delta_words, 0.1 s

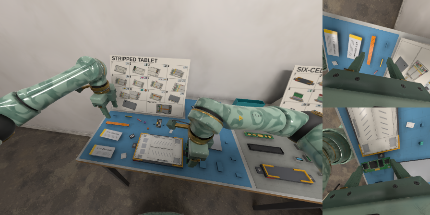R 110 404 168, 0 100 0, 14 0 99, 79. L -242 381 362, 0 100 -1, 15 1 99, 63. Base. Head 0 45. Camera 1290, 0 71 71, 100 0 0

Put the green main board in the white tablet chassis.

R left 55 up 8 away 15 tipaway 0 close 6 L right 0 B500500500 E499500
